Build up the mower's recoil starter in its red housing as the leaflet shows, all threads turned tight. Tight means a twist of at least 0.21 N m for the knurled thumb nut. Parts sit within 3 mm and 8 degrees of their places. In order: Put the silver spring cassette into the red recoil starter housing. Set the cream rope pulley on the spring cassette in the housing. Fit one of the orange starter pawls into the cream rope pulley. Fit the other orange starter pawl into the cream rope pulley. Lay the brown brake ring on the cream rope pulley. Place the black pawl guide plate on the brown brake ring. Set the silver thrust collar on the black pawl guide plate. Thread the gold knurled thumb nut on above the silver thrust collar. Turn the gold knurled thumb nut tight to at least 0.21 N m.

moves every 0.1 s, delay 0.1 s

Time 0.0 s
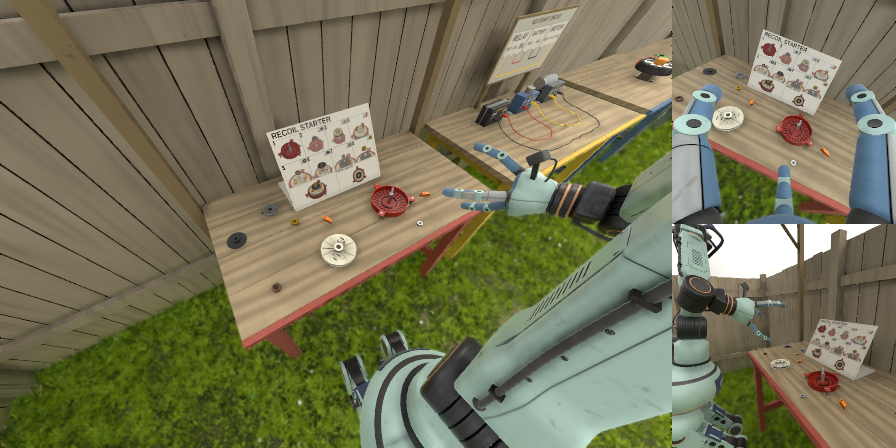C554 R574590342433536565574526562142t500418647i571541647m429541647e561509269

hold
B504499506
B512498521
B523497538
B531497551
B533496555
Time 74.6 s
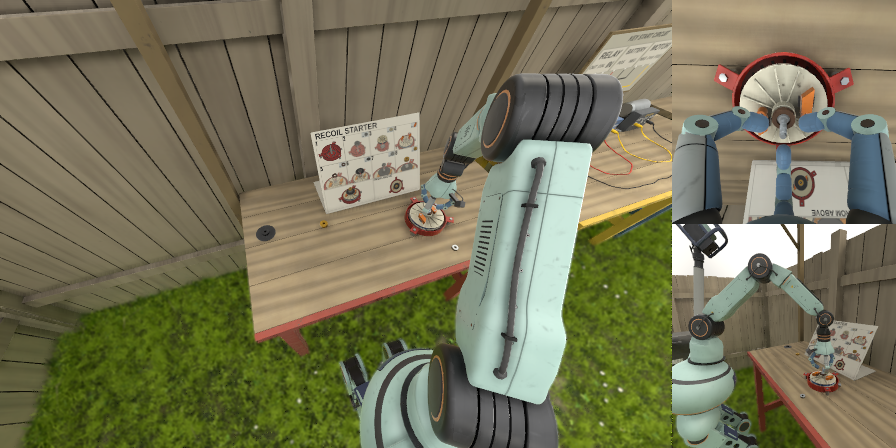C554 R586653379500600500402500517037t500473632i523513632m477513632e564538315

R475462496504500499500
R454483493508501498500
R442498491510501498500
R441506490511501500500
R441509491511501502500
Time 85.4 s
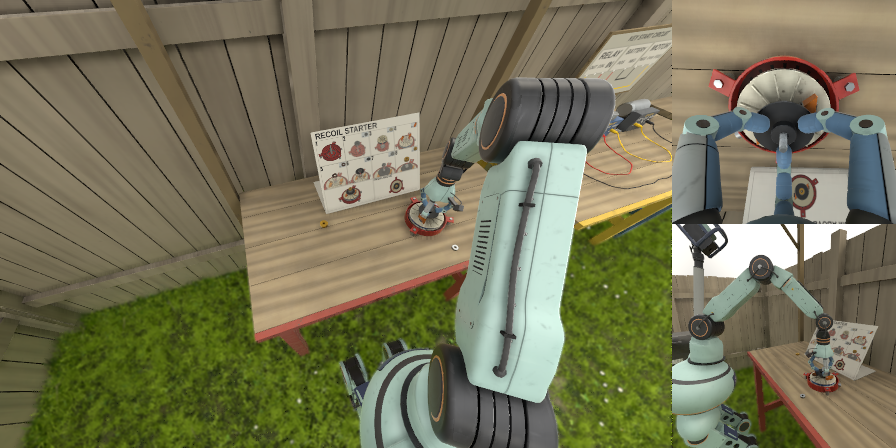C554 R587659378500600500402500517035t500474632i522513632m478513632e565540317

R500497500
R500485500
R501471499501500500500
R503458495504501499500
R505456487508504497500
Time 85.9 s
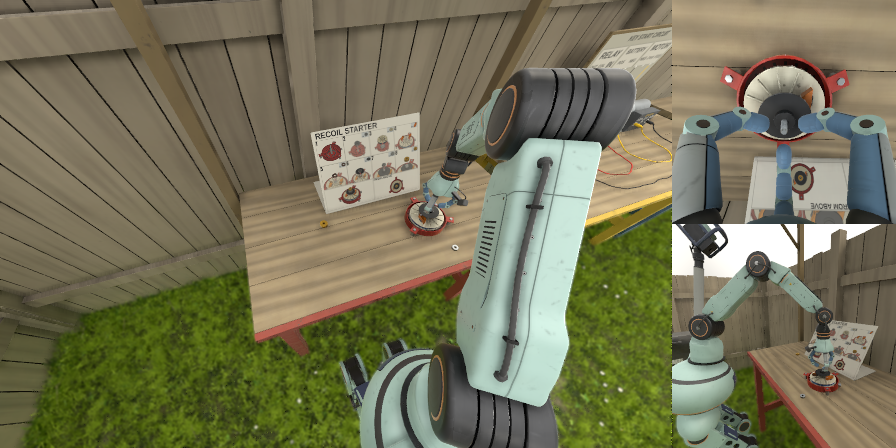C554 R587651378500600501402500518036t500474632i522513632m477513632e564536313

R512481471517508493500
R519512457523512490500
R523527449519514490500
R522530451509513494500
R520529456501512498500
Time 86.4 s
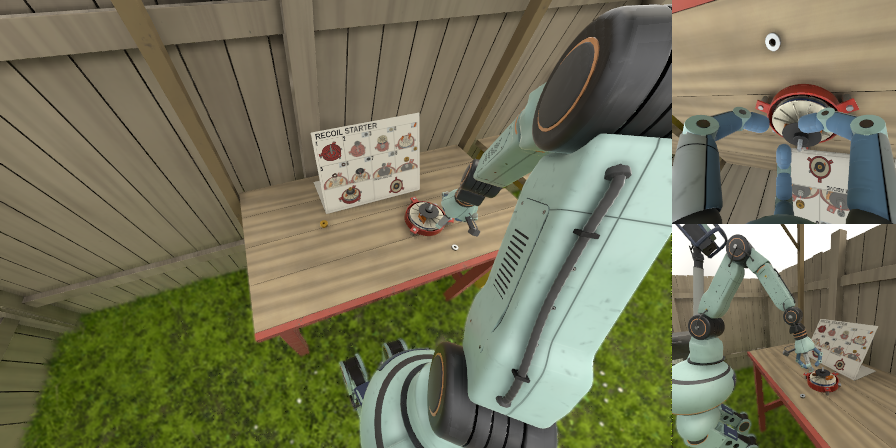C554 R596650359517594529407505536036t500474632i522513632m477513632e561521296

R519525461496511502500
R516521468494509503500
R512515478495506502500
R507508489
R502503496499501500500
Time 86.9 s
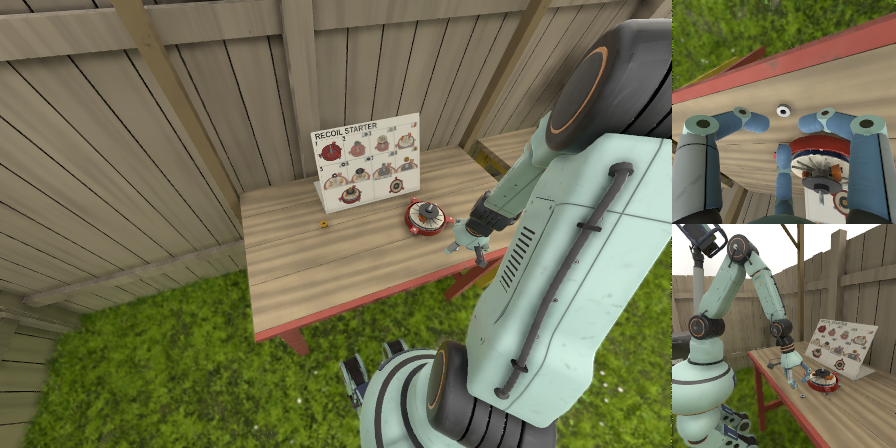C554 R604660342519596521414506550036t500474632i522513632m477513632e567523298

hold
hold
R503509505495500505500t500501500
R506519511489500510500t500503500i497498499m503498499
R507525514487500512500t500501500i500500501m501500500
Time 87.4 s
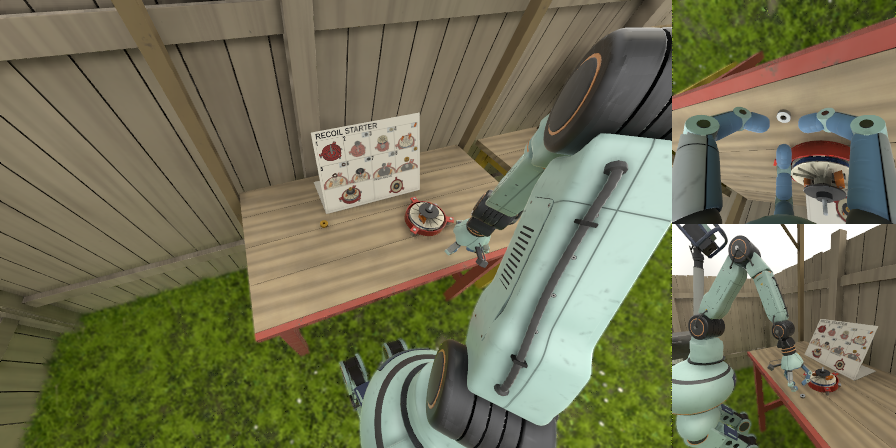C554 R605663343514598515414505551035t500474632i522513632m477513632e569525300

R506525512487500512500t500502499i498499499m503498499
R503521507492500508500t500500501i500500501m500500501
R502517503497500504500
R500509501t500499501
hold
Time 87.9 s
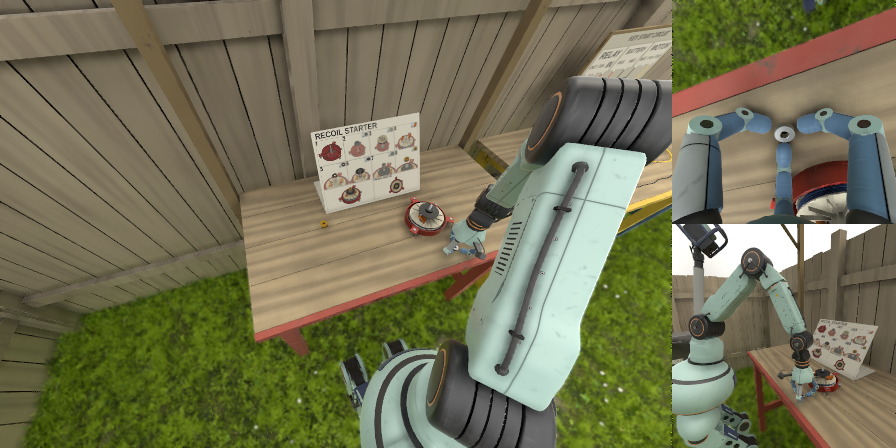C554 R606674347500600500414500550032t500476632i521512632m479512632e578538311

hold
Rt500504500i496498500m504498500
hold
Rt500504500m504498500
Rt500503501i496498501m504498501
Rm504498501
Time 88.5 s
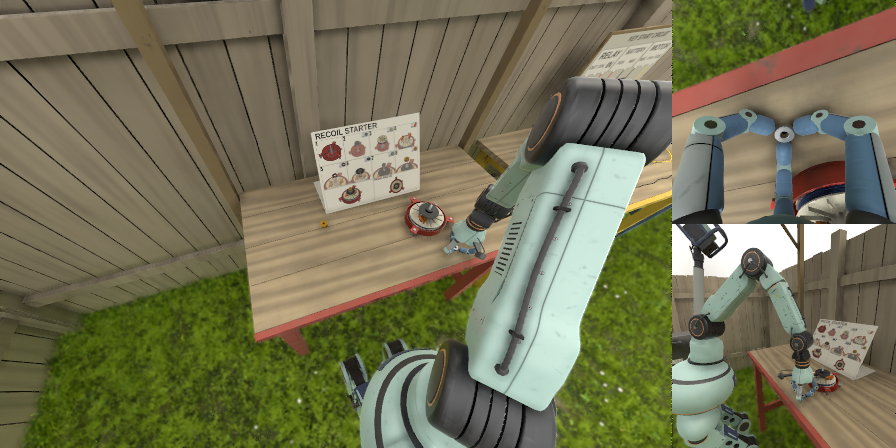C554 R606674347500600500414500550023t500480632i517510632m483510632e578538311

Rt500503501i497498501m504498501
Rt500503500i496498500m502499500
Rt500499500i499500500m501500500
Rt500501499i497498498m503498498
Rt500502498i496498497m505497497
R500497499
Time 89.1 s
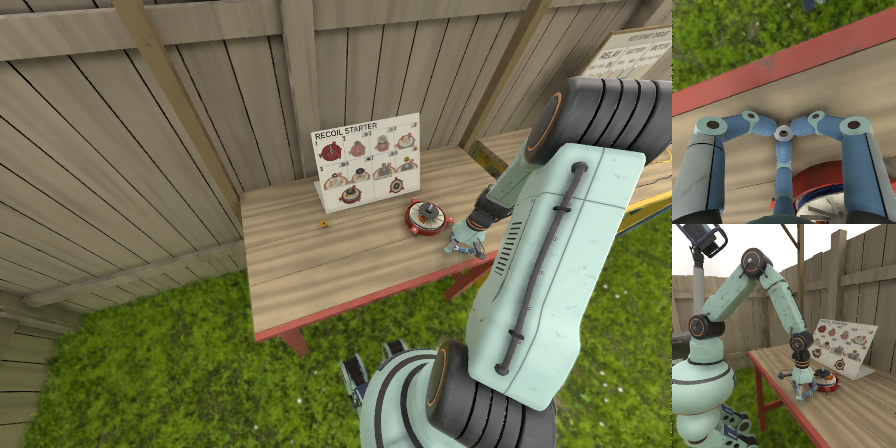C554 R606674347500600500414500550018t500482632i515508632m486508632e578538311

R500487499t500502499
R498473503500499499500m504498498
R495459509500497500500
R488457519503493498500t500501500i498499499m502499499
R479464532509489493500m503499499
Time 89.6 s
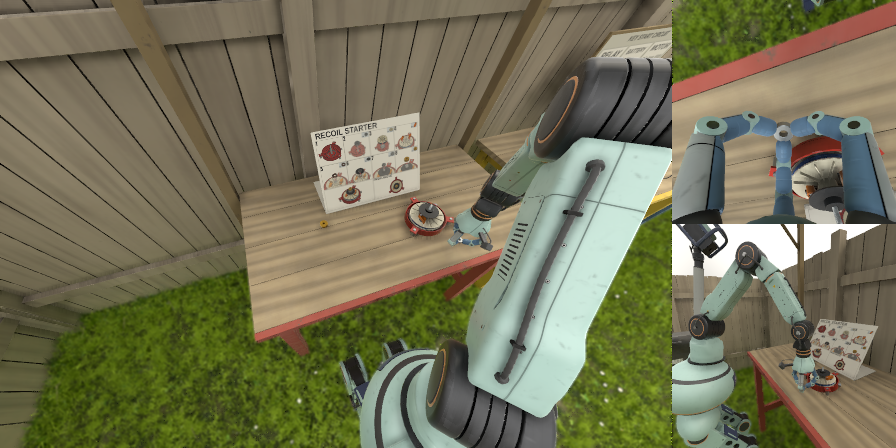C554 R605661350500600501412500548017t500482632i514508632m486508632e574532306

R472473541509487494500
R471478545501486499500
R474482544494486503500
R478486539492488505500i497499499
R483493529494491504500t500502499
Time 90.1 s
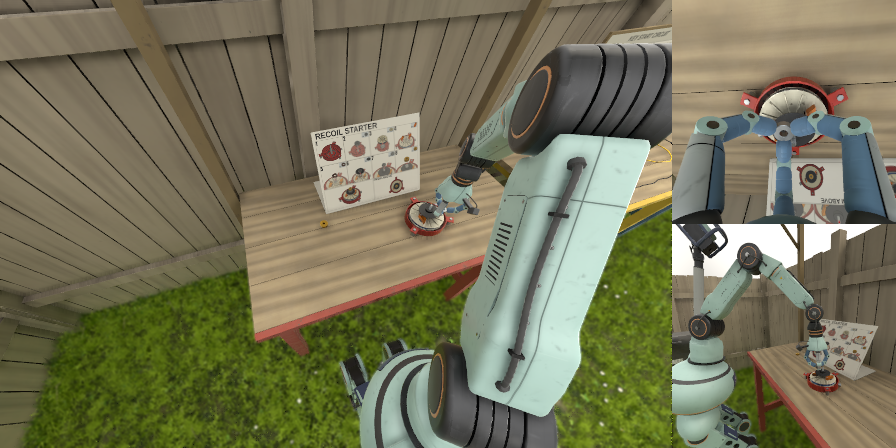C554 R591648372503600504403502525018t500482632i515508632m486508632e564529306

R489504517497494502500m504498498
R495509508m503498498
R498508503t500501499m503499498
R500504500
hold
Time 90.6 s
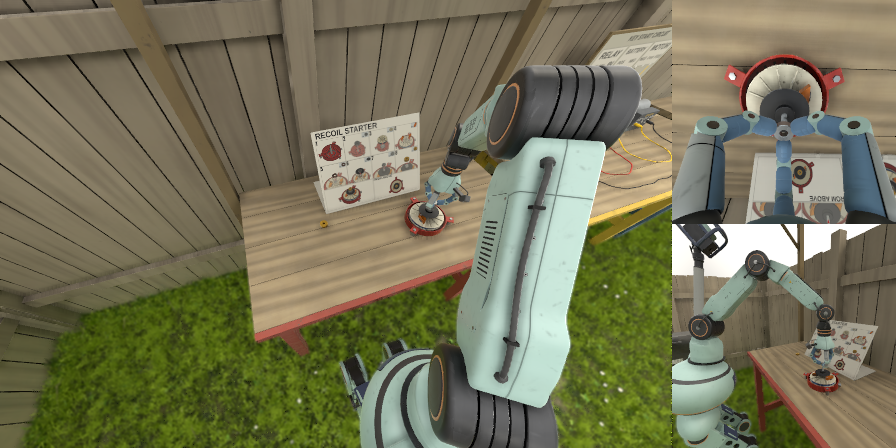C554 R587649378500600500402500517017t500482632i515508632m486508632e564535313

hold
hold
R500501501
R499502501
R499502501
R499502501
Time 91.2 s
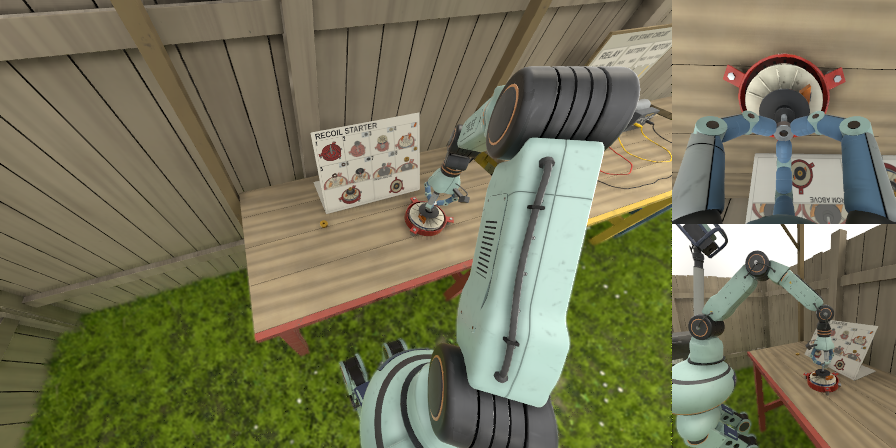C554 R587650379500600500402500518018t500482632i515508632m486508632e564536313

R500507501
R500512500
R500514500
R500514500
R500509500
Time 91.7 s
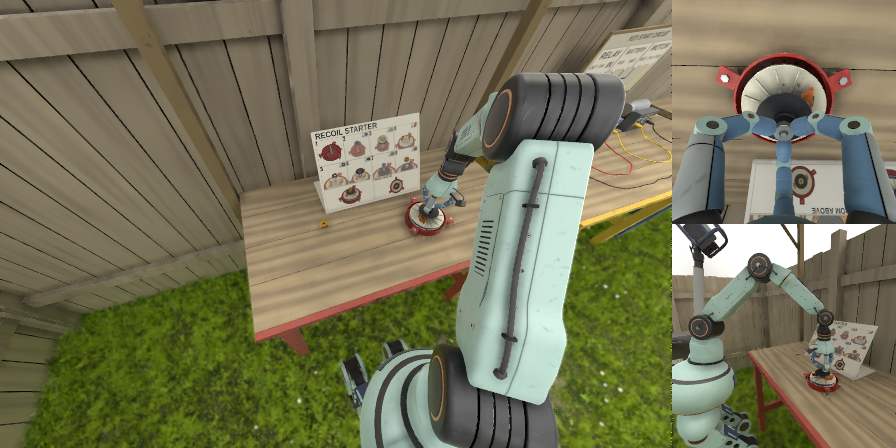C554 R587655379500600500402500518018t500482632i515508632m486508632e564538315

hold
hold
hold
Ri499499499m501499499
Rt500500501i499500500m501500500
Rt500498500i502501500m498501500
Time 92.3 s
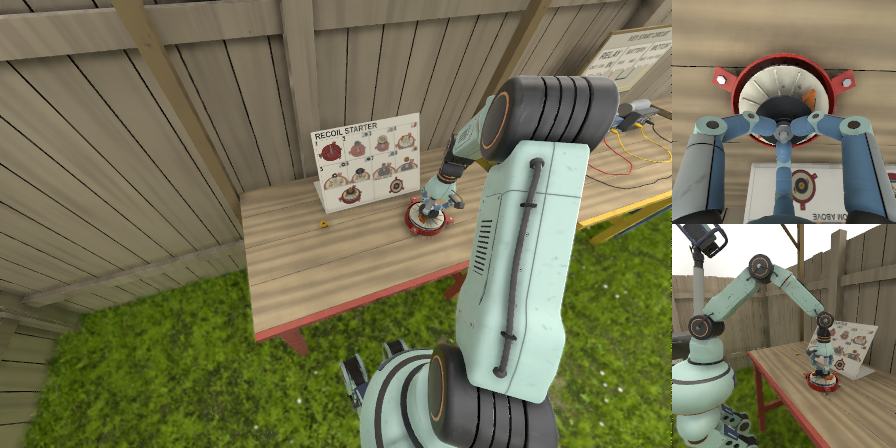C554 R587657379500600500402500518018t500482632i515508632m486508632e564539316

Rt500495500i504502500m496502500
Rt500491501i507504500m492505500
Rt500494500i506504500
hold
Rm498501500
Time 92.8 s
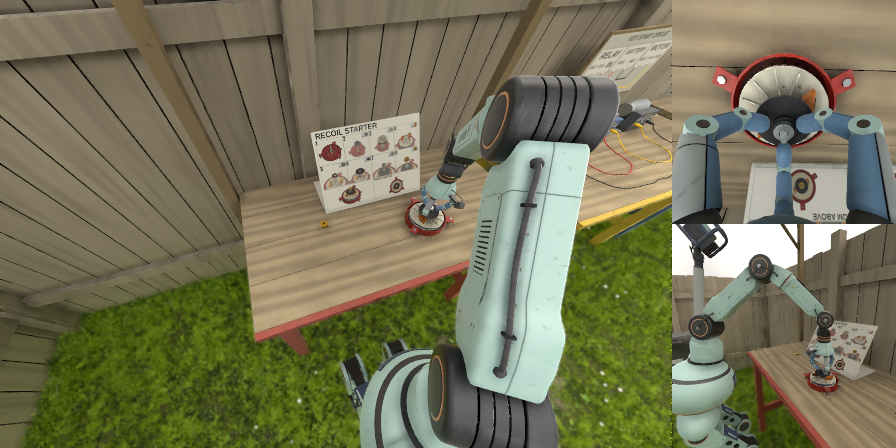C554 R587657379500600500402500518034t500474633i522512632m479512633e564539316

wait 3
R500499500
R500491500
R500478500
R488473498504498499500
R467477495509494497500
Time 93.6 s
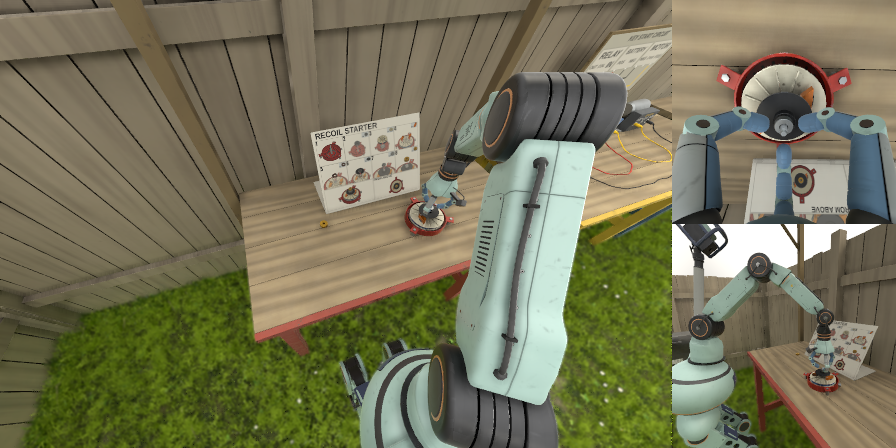C554 R587652379500600500402500518036t500474632i523513632m478513633e564537314

R449488492513491495500
R440500490516490496500
R439508490517490498500
R439511490515489499500
R440511491512489501500
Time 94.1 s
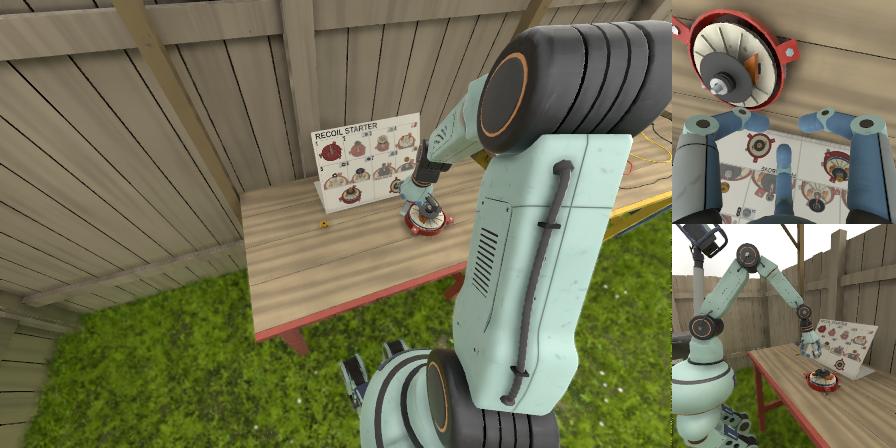C554 R561648376504597525400504503036t500474632i523513632m478513633e550524301

R439511491509489502500
R438511491505489503500
R437511492501488503500
R437511492499489503500
R436510492498489502500
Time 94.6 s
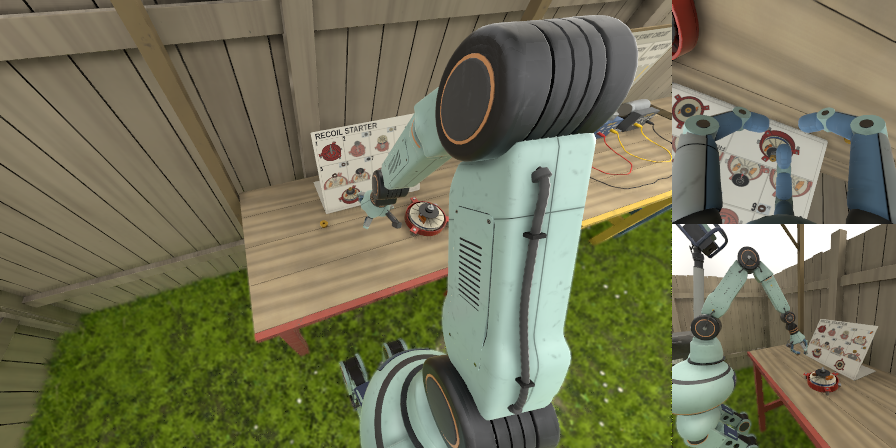C554 R528654371495592538402502482036t500474632i523513632m478513633e539524300

R440510492498489502500
R445509493499490502500
R454508493500492502500
R465506495500494502500
R478504496500496501500
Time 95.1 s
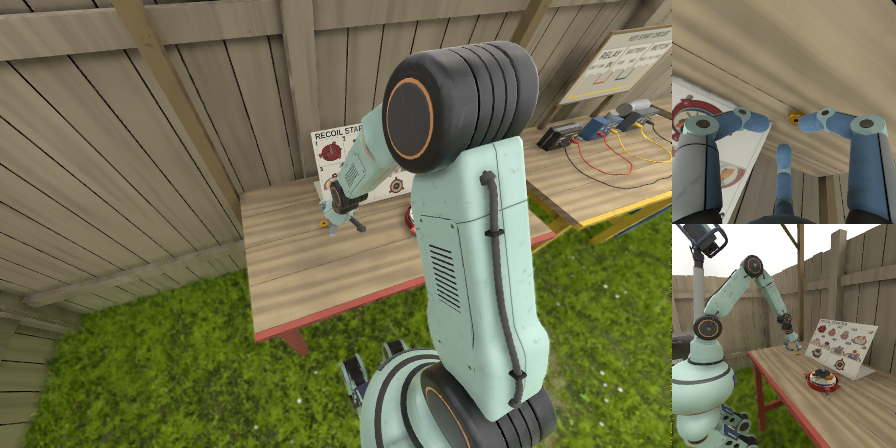C554 R499659368485593535407498464036t500474632i523513632m478513633e527529302

R490501498500498501500
R497500499
hold
hold
R498508505500494497500t500497500i503502500m497502500
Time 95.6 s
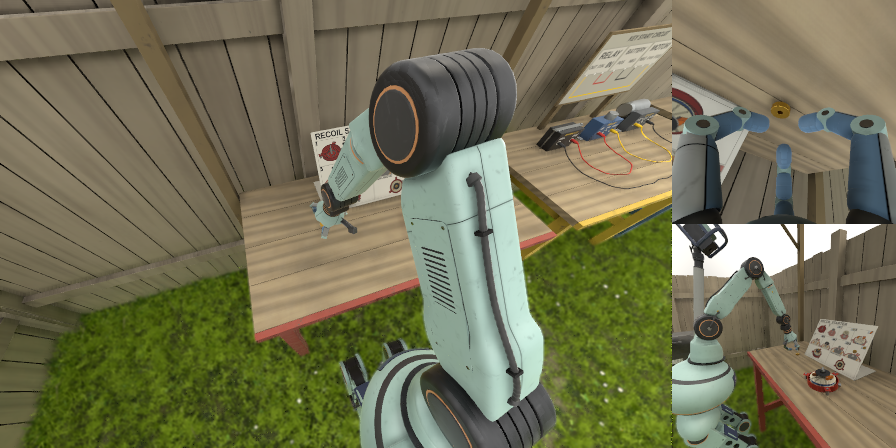C554 R493660367483592534408497461036t500474632i523513632m478513633e525530303

R496516511499489494500
R496516512492489491500i502501500m498501500
R496513511485490489500
R496513509480491488500
R497516508480493489500
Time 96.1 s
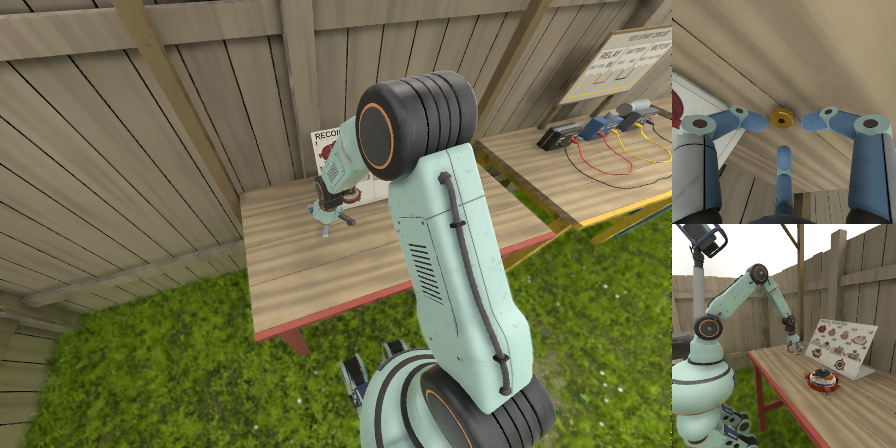C554 R491666371490597520416502446042t500471632i525514632m475514633e522538310

R498517505487495493500
R499515502
R500508500
R501502500500500500500
R500500500
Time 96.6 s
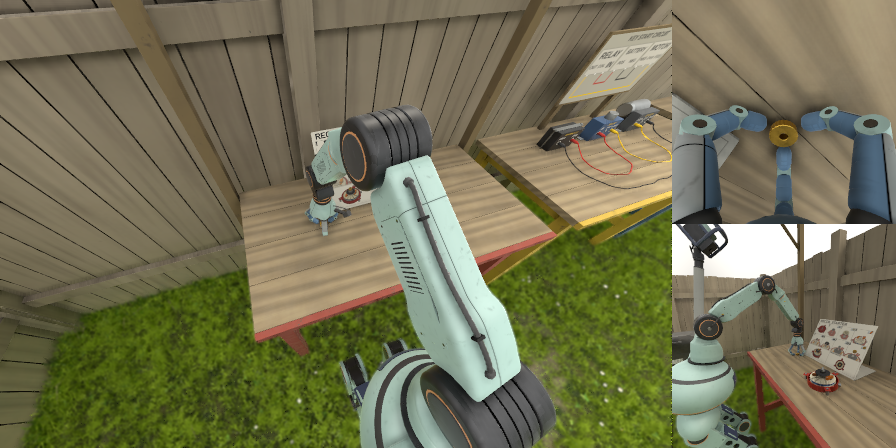C554 R491674373500600500420500440042t500471632i525514632m475514633e518550318

R500500500
Rt500506500i496498500m504498500
hold
Rt500505500i496498500m504497500
Rt500503500i496498500m504497500
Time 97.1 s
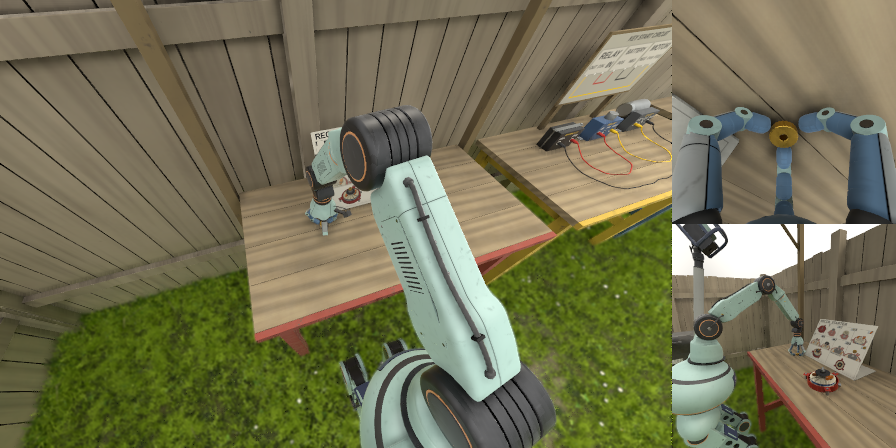C554 R491674373500600500420500440034t500476632i522513632m478513633e518550318

Ri496498500m504497500
Rt500502500i496497500m505498500
Rt500503500i496497500m502499500
Rt500499500i499499499m501499499
Rt500501498i496499497m504498497
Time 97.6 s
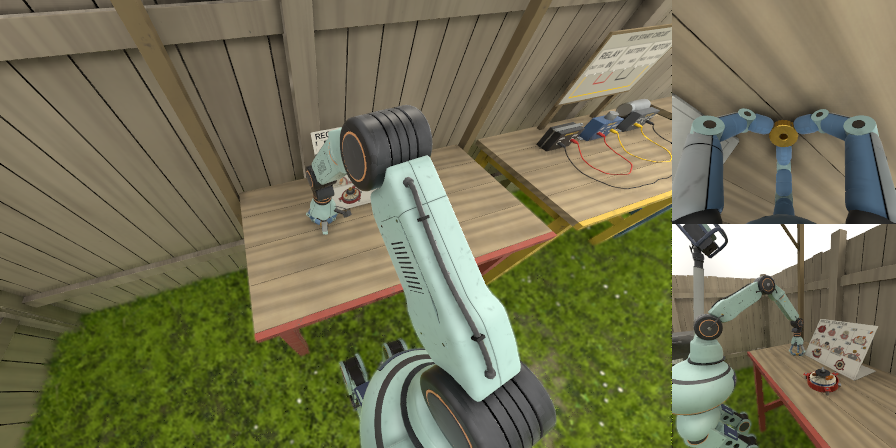C554 R491674373500600500420500440026t500479633i518510633m482510633e518550318

Rt500503497i494497495m507496495
R500498500t500503498i496498497m505497497
R500489500i496498498
R502478500
R513467501500499500500
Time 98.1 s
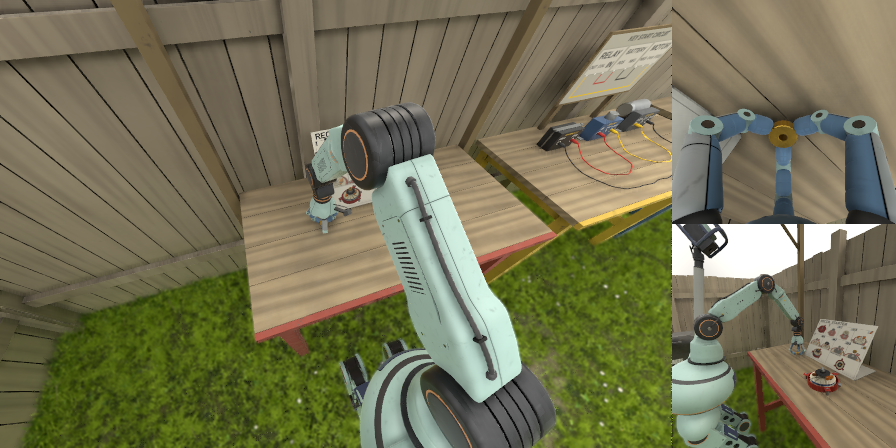C554 R491670373500600500420500440025t500478632i517510631m482509632e518549317

R526460502502497500500t500503499m505498498
R543467502507496502500i495497497m506497497
R554480502513495503500t500504498i494497497
R560488502520495503500
R561491502524495501500
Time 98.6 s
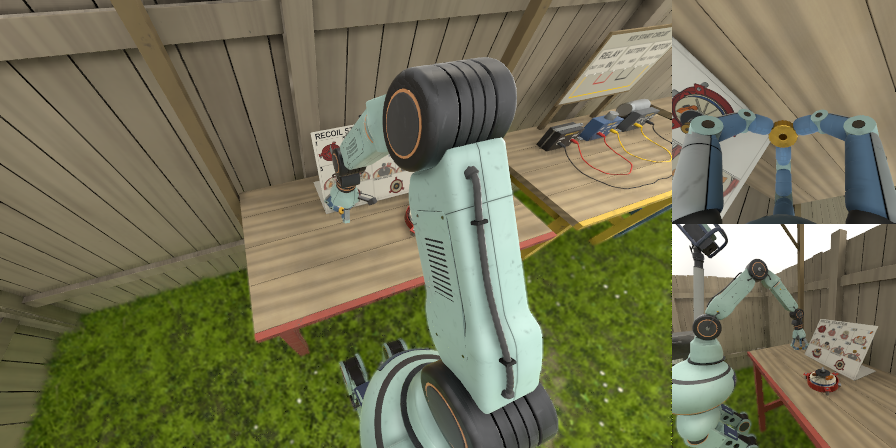C554 R511655374496599515424506435024t500478632i517510631m483509632e530533308

R561491502520495497500
R561491502514495494500
R561492504506495492500
R562492505499496491500
R563492505489496493500
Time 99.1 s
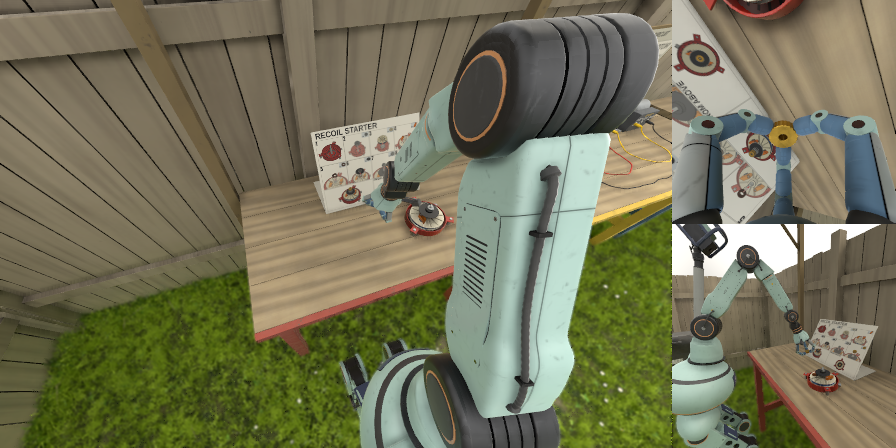C554 R544650376499592539432528432024t500479632i517510631m483509632e543523300

R561492506480495495500
R561492507476494498500
R558492506477494500500
R554493505484495501500
R544496503492496501500
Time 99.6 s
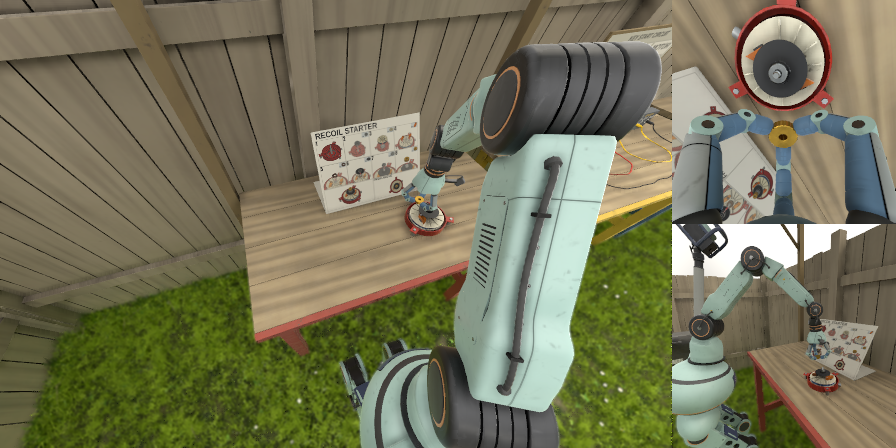C554 R576646378501600505441505419024t500479632i517510631m483509632e556529307

R530504502496497500500
R516511501
R506511501
R501505500
R500502500
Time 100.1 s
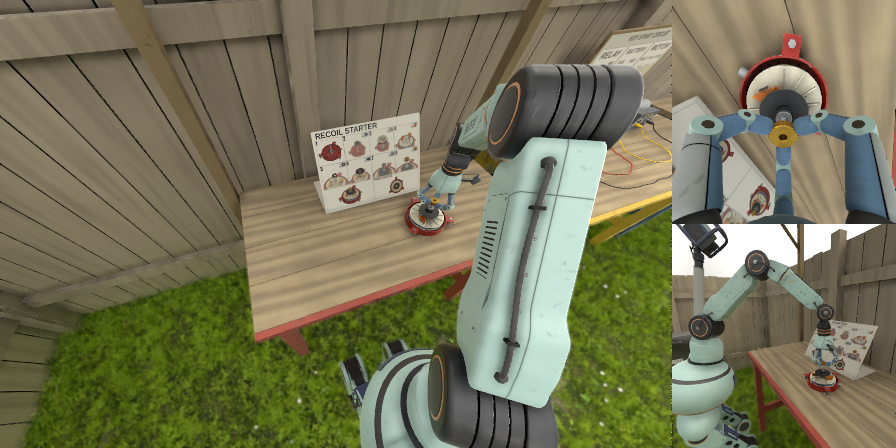C554 R587649378500600500444500417024t500479632i517510631m483509632e564535312

hold
Rm506496496
hold
hold
R499501500
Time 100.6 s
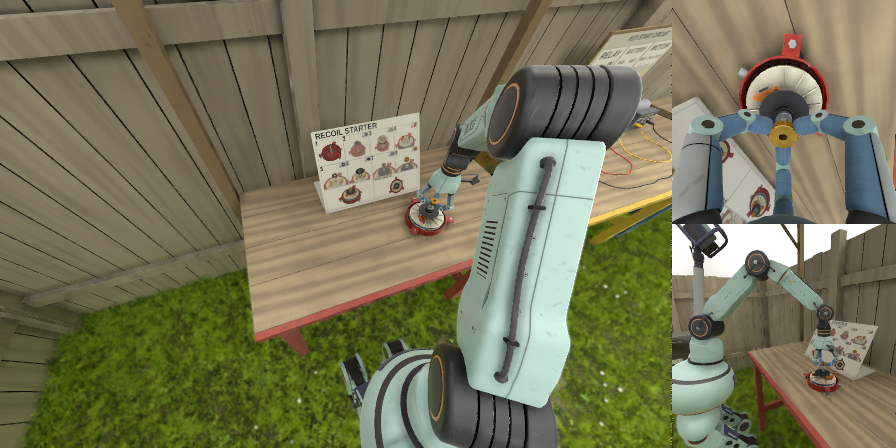C554 R587649378500600500444500417024t500479632i517510631m483509632e564535313

R498503500
R499506500
R500507500
R500508499
R500507499
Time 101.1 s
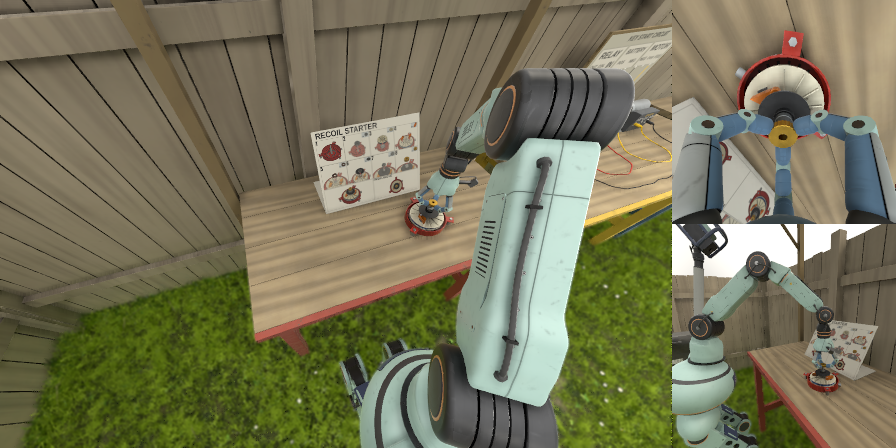C554 R587652378500600500444500417024t500479632i517510631m483509632e564536314

R500504500
hold
hold
R500500500500524501500
R500500500500549501500
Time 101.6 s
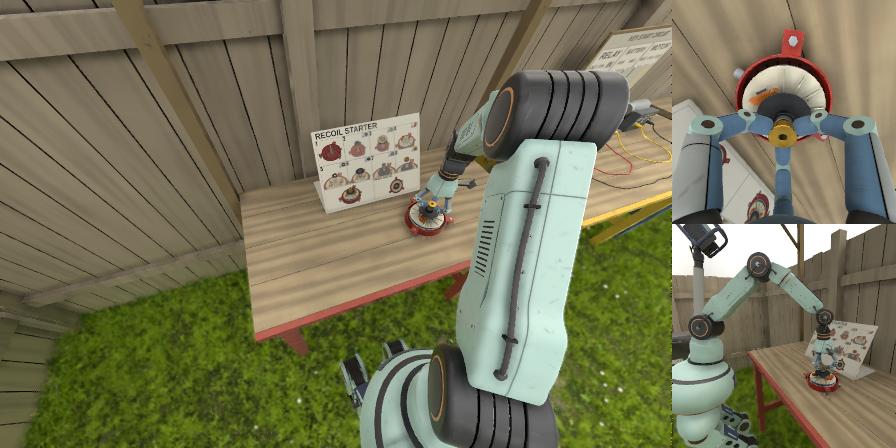C554 R587654378500600500440500420024t500478632i517510631m483509632e564537314

R500500500500559501500
R500500500500560500500
R500500500500560501500
R500500500500560501500
R500500500500559501500
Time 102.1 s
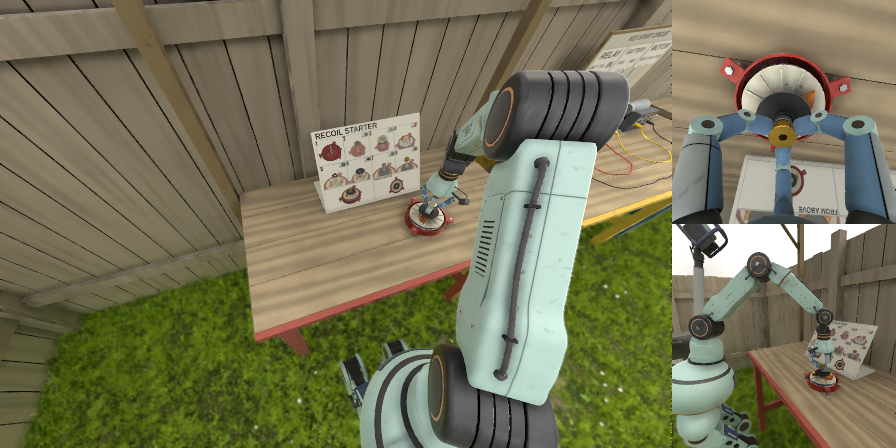C554 R587654379500600500401500517024t500479632i517510631m482509632e564537314

R500500500500559501500
R500500500500559501500
R501500500500560501500t500504498i495497498m506496497
R501500500500560501500
R500500500500560501500
